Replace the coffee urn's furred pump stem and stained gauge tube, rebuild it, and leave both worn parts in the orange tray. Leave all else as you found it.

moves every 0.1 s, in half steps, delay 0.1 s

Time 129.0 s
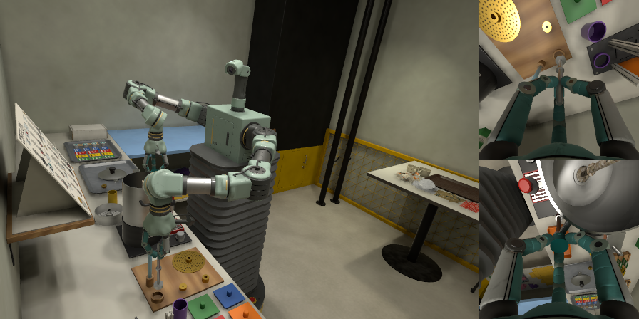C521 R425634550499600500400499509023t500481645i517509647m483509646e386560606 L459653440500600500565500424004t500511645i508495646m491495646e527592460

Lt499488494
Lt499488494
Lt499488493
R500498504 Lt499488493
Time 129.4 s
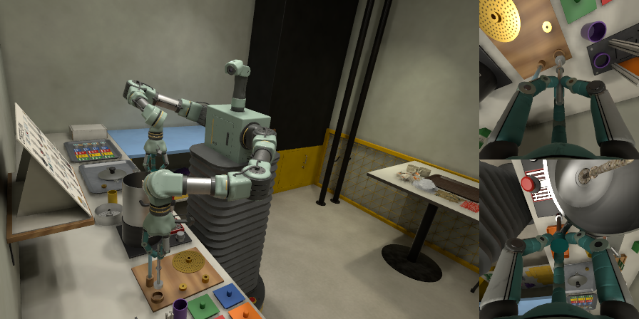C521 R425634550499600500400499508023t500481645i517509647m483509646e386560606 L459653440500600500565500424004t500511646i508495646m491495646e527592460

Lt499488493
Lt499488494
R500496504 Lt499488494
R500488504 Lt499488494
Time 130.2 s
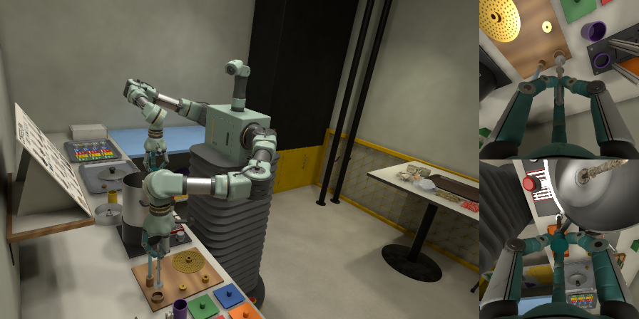C521 R425630550499600500400499508023t500481645i517509647m483509646e387557607 L459653440500600500565500424004t500511645i508495646m491495646e527592460

R459434517500522500500 Lt499488494
R420452528500544500500 Lt499488494
R387472537500568500500 Lt499488493
R363490545500600500500 Lt499488493
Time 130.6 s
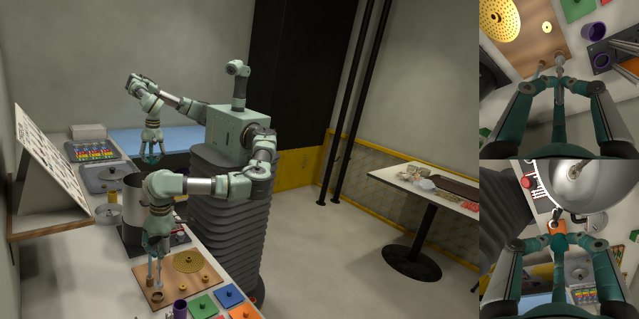C521 R417621552499600500403499523023t500481645i517510647m483509646e386553617 L459653440500600500565500424004t500511646i508495646m491495646e527592460

R353496546500622500500 Lt499488493
R351498546500638500500 Lt499488494
R353498542500644500500 Lt499488494
R354498538500646502500 Lt499488494
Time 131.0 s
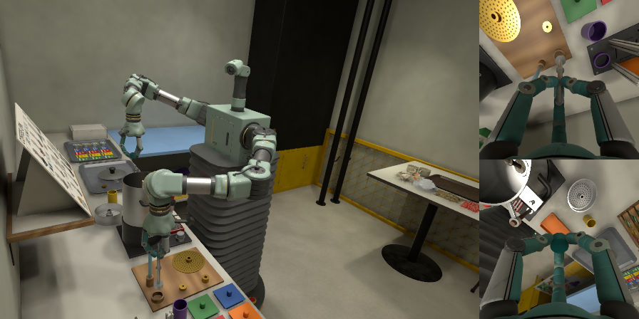C521 R393620559501600500438500579023t500481645i517510647m483509646e383557630 L458653440500600500565500424004t500511645i508495646m491495646e527592460

R354498534500646502500 Lt498488493
R354502532500646502500 Lt498488493
R356510527500646502500 Lt498488493
R364534525500648502500 Lt498488494
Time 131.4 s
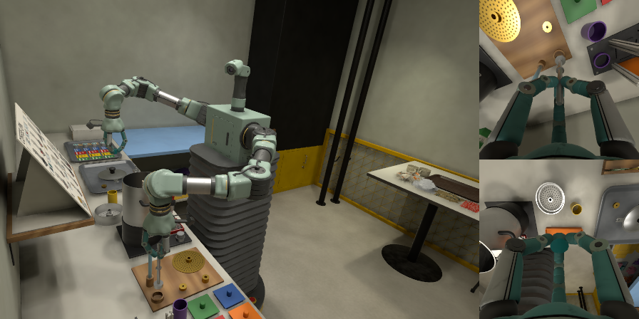C521 R369620564501600500516500599023t500481645i517510647m483509646e382561634 L459653440500600500565500424004t500511645i508495646m491495646e527592460

R375560520502648502500 Lt498488494
R397592516502646502500 Lt498488494
R419614512500646502500 Lt498488493m516510489
R443630511500646502500 Lt498488493
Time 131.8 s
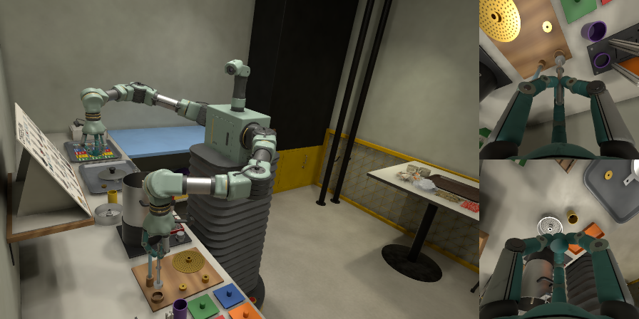C521 R349631567501600501583499555023t500481645i517510647m483509646e379570630 L458653441500600500565500424004t500511646i508495646m491495646e527592460

R461640509500646502500m521492489 Lt498488493
R476644506500648502500 Lt498488494
R486650505500646502500 Lt498488494
R494656502500640502500 Lt498488494
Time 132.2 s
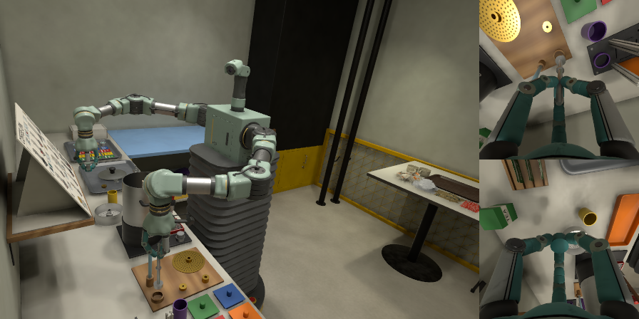C521 R342654568501600501597499477023t500481645i517510647m484510646e378586628 L458653441500600499565500424004t500511645i508495646m492495646e527592460

R498662502500628502500 Lt498488493
R502662502500600502500 Lt498488493
R502654504498572502500 Lt498488493
R504624502498540500500 Lt498488494m515511490
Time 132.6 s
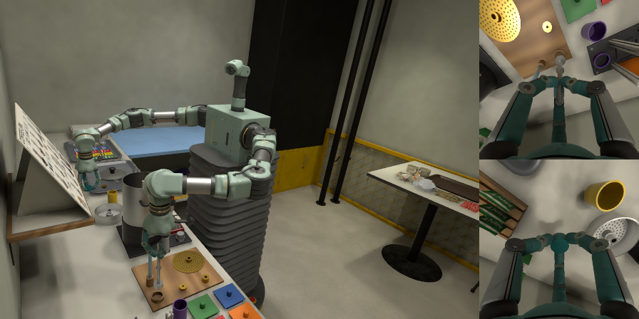C521 R342680568501600501562500421023t500481645i517510647m484510646e380603624 L459653440500600500565500424004t500511645i508495646m492495646e527592460

R504592504498520500500 Lt498488494
R504558502 Lt498488494
R504536504 Lt498488493
R502518502500500502500 Lt498488493
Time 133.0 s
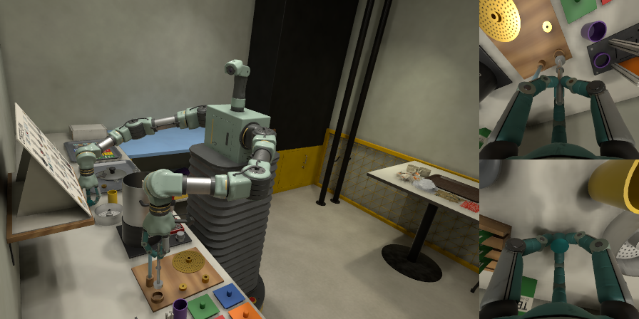C521 R342696568501600500551499414023t500481645i517510647m484510646e383612620 L458653441500600500565500424004t500511646i508495646m491495646e527592460

Lt498488493m516510489
Lt498488494
Lt498488494
Lt498488494
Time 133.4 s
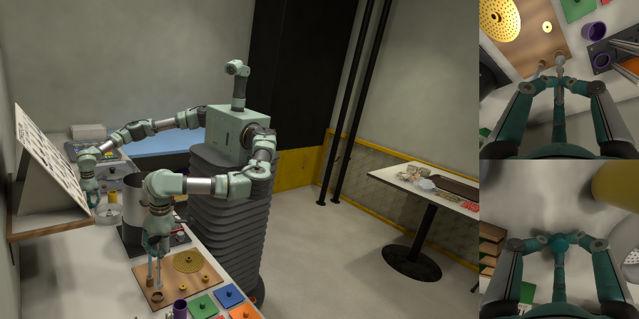C521 R342697568500600500551500414023t500481645i517510647m484510646e383612620 L459653440500600500565500424004t500511645i508495646m492495646e527592460

Rt500513494i478490488m519492490 Lt498488493
Rt500506497i489495495m509496496 Lt498488493
Rt500499500i500500501m500500501 Lt498488493
Rt500498500i501501500m499501500 Lt498488494m515511490
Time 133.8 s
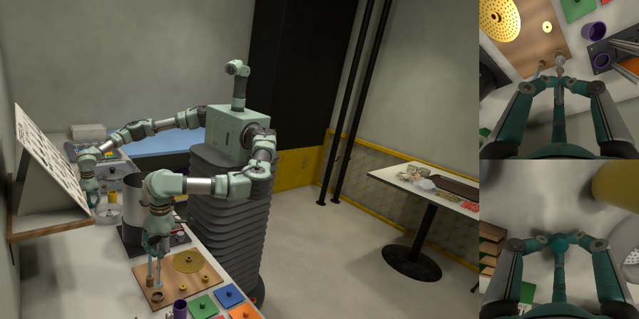C521 R342697568500600500551500414024t500481645i518510647m483510646e383612620 L459653440500600500565500424004t500511645i508495646m492495646e527592460

Rt500497500i502501500m498501500 Lt498488494
Rt500497500i503502499m497502499 Lt498488494
Rt500495500i505503499m495503500 Lt498488493m516511489
Lt498488493
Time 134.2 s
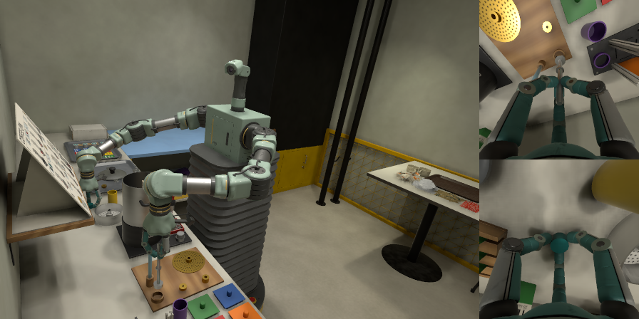C521 R342697568500600500551500414030t500477646i521511647m481512646e383612620 L458653440500600500565500424004t500511646i508495646m491495646e527592460

Rt500497501i503502500 Lt498488493
Ri501501500 Lt498488494m515510490
Rm499500500 Lt498488494
R502488502 Lt498488494
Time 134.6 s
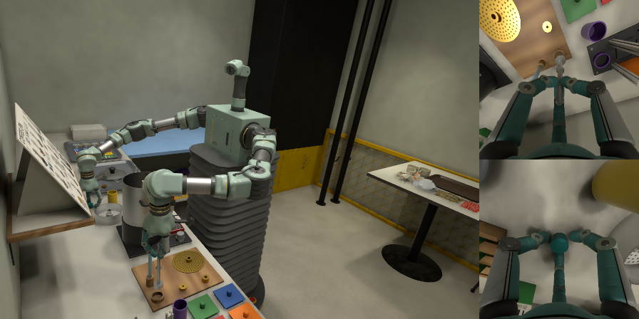C521 R342697568500600500551500414038t500473646i524513646m477514646e383612620 L459653441500600500565500424004t500511645i508495646m491495646e527592460

R502472502 Lt498488493m516511489
R502440502 Lt498488493
R502402502 Lt498488493
R502368502 Lt498488494m515510490
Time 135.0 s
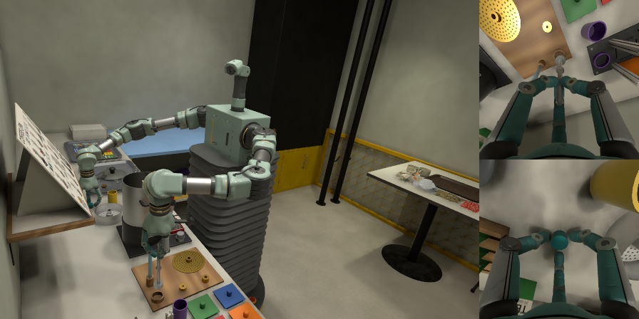C521 R342692568500600500551500414038t500473647i524514646m477513646e381608622 L458653440500600500565500424004t500511645i508495646m491495646e527592460

R504342502500498500500 Lt498488494
R504328504 Lt498488494
R504322504500496498500 Lt498488493m516510489
R506320504500496498500 Lt498488493
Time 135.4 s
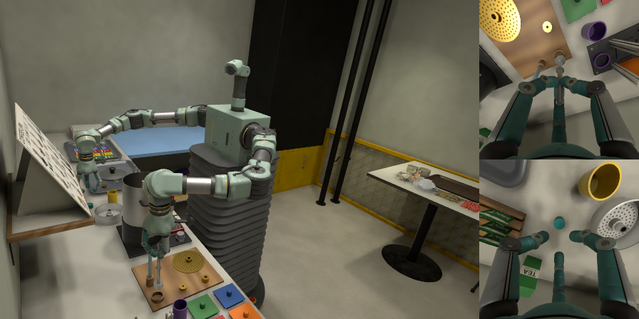C521 R342668568500600500552500414038t500473647i524514646m477513646e378592628 L459653441500600500565500424004t500511646i508495646m491495646e527592460

R510320501500496498500 Lt498488493
R518322503500496500500 Lt498488494
R528328504500496500500 Lt498488494
R541354505500496500500 Lt498488494
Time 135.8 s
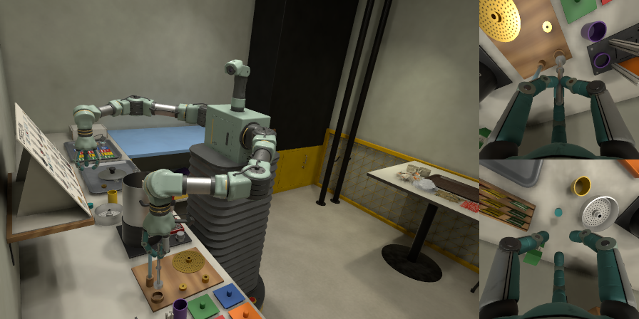C521 R343639568500600499554500416038t500473647i524514646m477513646e379576631 L458653440500600500565500424004t500511645i508495646m492495646e527592460

R554388504 Lt498488494
R578430492502496500500 Lt498488494
R602462474 Lt498488493
R624482450500496498500e502488476 Lt498488493
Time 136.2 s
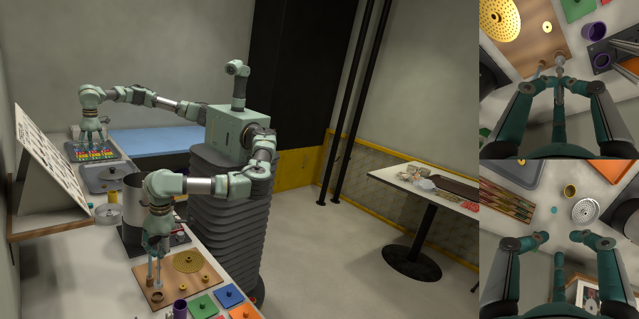C521 R352622567500600500555500417038t500473647i524514646m477513646e380568633 L459653441500600500565500424004t500511646i508495646m492495646e527592460

R639488427500496498500 Lt498488493
R645490410 Lt498488494m515511490
R649492402500496500500 Lt498488494
R646492398500496500500 Lt498488494
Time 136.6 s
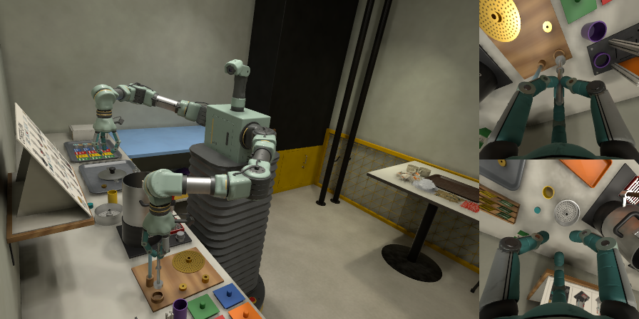C521 R374620556500600500557500418038t500473647i524514646m477513646e380566624 L458653441500600500565500424004t500511646i508495646m491495646e527592460

R644492396500494500500 Lt498488493m516511489
R642492397 Lt498488493
R642490395500496498500 Lt498488493
R637490399 Lt498488494m515510490
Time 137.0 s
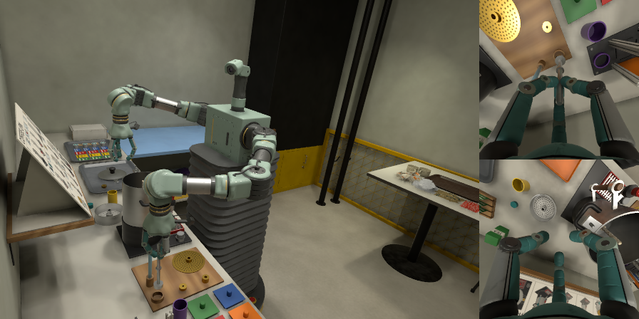C521 R397619539499600500559501419038t500473647i524514646m477513646e385566605 L459653440500600500565500424004t500511645i508495646m491495646e527592460

R629490406 Lt498488494
R606492423 Lt498488494
R580494446 Lt498488493m516511489
R548496468 Lt498488493
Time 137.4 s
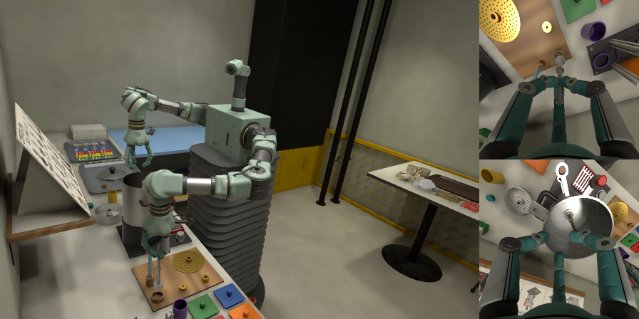C521 R417618523500600501560501420038t500473647i524514646m477513646e393565588 L459653440500600500565500424004t500511646i508495646m491495646e527592460

Lt498488493
R508498497 Lt498488494m515510490
Lt498488494
Lt498488494
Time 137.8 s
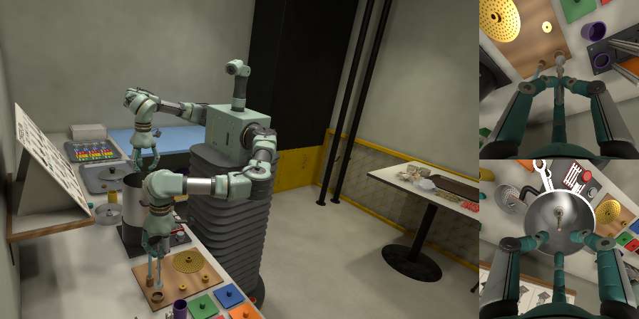C521 R421618520500600500560500420038t500473647i524514646m477513646e394565585 L459653440500600500565500424004t500511645i508495646m491495646e527592460

Lt498488494m516511489
R500500504t500505500i496498500m504498500 Lt498488493
R500516504498498500500 Lt498488493
R500536504t500505500i496498500m504498500 Lt498488493
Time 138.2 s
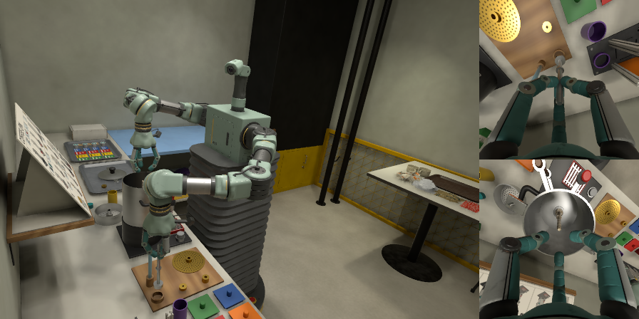C521 R421618520500600500560500420035t500475647i523513646m478513646e394566585 L459653440500600500565500424004t500511646i508495646m491495646e527592460

R500564504t500501500i498499500m501499500 Lt498488494i487508492m515510490
R500580504t500505498i494497498m505497498 Lt498488494
R502576504t500501500i498499500m502499500 Lt498488494
R502556502t500506498i493496497m507496497 Lt498488493m516511489
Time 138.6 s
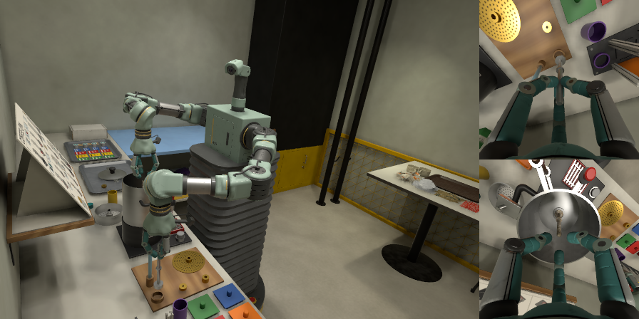C521 R421628520500600500560500420025t500480646i518510646m482510646e393574585 L459653440500600500565500424004t500511646i508496646m491495646e527592460

R502530502t500510496i488493494m513493494 Lt498488493
Rt500502499i498499499m502499499 Lt498488493
Rt500495502i505503503m495503503 Lt498488494
Rt500492504i508505505m491505505 Lt498488494
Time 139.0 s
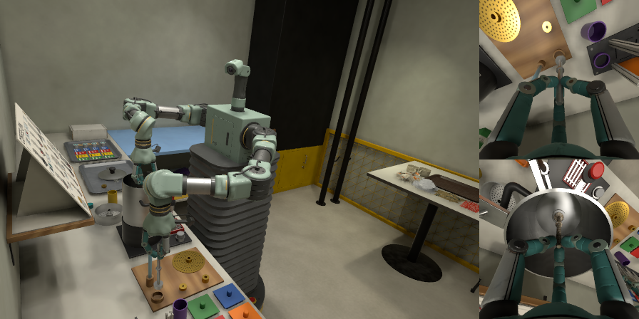C521 R422634520500600500560500420011t500486644i511507643m489507643e392576585 L459653440500600500565500424004t500511645i508496646m491495646e527592460

R500498504t500495502i505503503m494503503 Lt498488494
Rt500500501i501500501m499500501 Lt498488493
R500498504t500506500i495497500m504497500 Lt498488493i487507492
Rt500505500i495497500 Lt498488493
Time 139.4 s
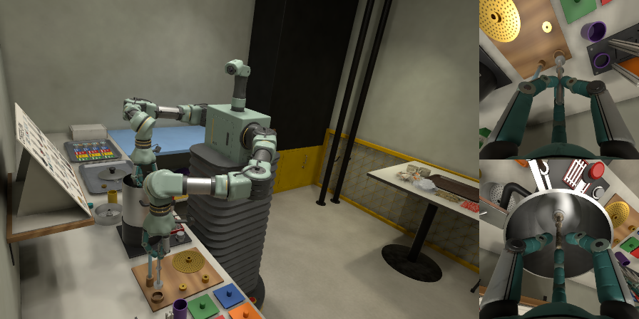C521 R422634520500600500560500420025t500480647i517510647m482510647e392576585 L459653440500600500565500424004t500511646i508496646m492495646e527592460

Rt500506500i495497500m505497500 Lt498488494m515510490
Rt500506500i495497500m505497500 Lt498488494
Ri495497500m505498500 Lt498488494
Rt500506500i495497500m505497500 Lt498488494m516510489
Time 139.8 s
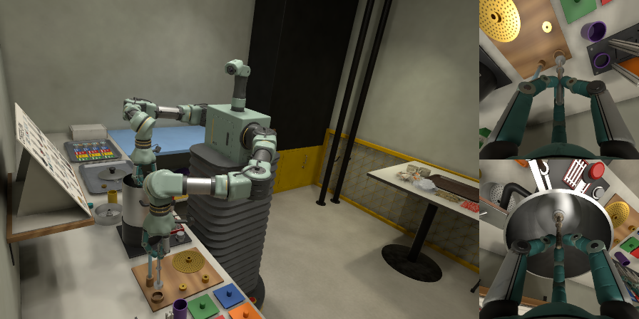C521 R422634520500600500560499420010t500488647i512507647m488507647e392576585 L459653440500600500565500424004t500511646i508496646m492495646e527592460

Rm505497500 Lt498488493
Rt500504497i494497496m506497496 Lt498488493
Rt500509494i488493492m512493492 Lt498488494
Rt500513492i482490488m517490488 Lt498488494m515510490
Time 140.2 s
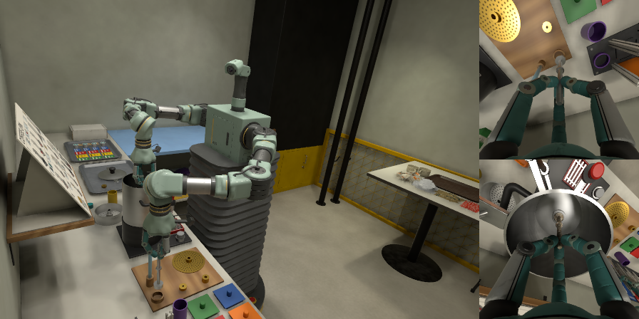C521 R422634520500600500560499420006t500490647i510506647m490506647e392576585 L459653440500600500565500424004t500511645i508495646m492495646e527592460

Ri483490489 Lt498488494
Ri484491489m516491489 Lt498488494
Lt498488493m516511489
Lt498488493
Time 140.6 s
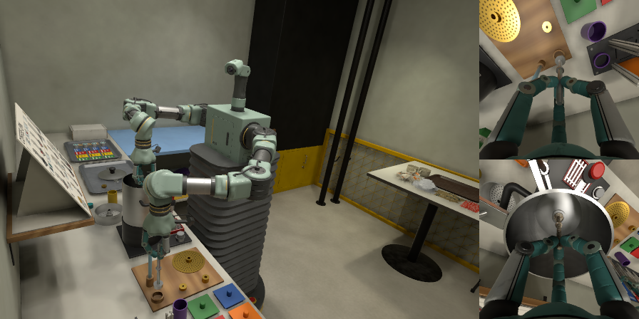C521 R422634520500600500560500420004t500491646i509505646m490505646e392576585 L459653440500600500565500424004t500511646i508496646m492495646e527592460

L500488504t498488494
L500472504t498488494m515510490
R500490504 L500442504t498488494
R500478504m517493490 L500406504t498488494
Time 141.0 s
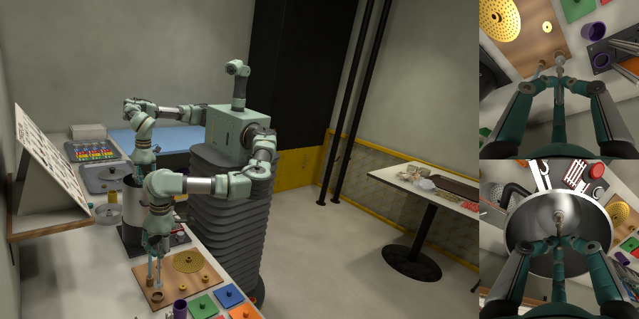C521 R422634520500600500560500420004t500491646i509505646m490504646e392576585 L459651440500600500565500424004t500511646i508496646m492495646e527590460

R500450504 L502372504t498488493m516511489
R500418504 L502346504500502500500t498488493
R500378504498496502500 L502332504t498488494
R502348504498492502500 L500326504t498488494m515510490
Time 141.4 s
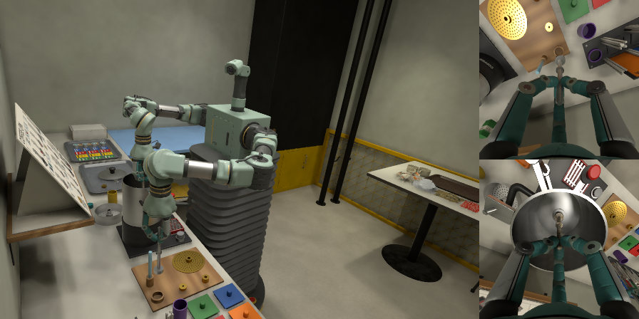C521 R421626520500600499560499420004t500491646i509505646m490505646e393569585 L459631440500600500565500424004t500511645i508496646m492495646e527577460

R502330504498484502500 L498326506500504500500t498488494
R502322504498478502500 L499330510t498488493m515511489
R499338512498474502500 L490354529500504500500t498488493
R494366529498474502500 L478386556t498488494
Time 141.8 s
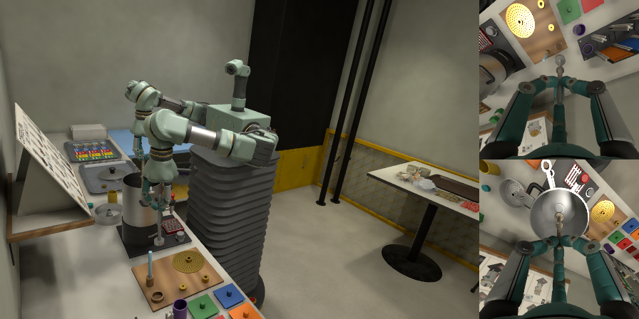C521 R421599520499600499567500426004t500491646i509505646m490505646e399550587 L458604441500600500564500423004t500511646i508496646m492495646e523560464

R485408561500474502500 L459428591502502500500t498488494m515510490
R472448603500472504500 L444460625502504500500t498488494
R459476638498470504500 L433484646t498488494
R453490662498466504500 L428494658500504500500t498488494
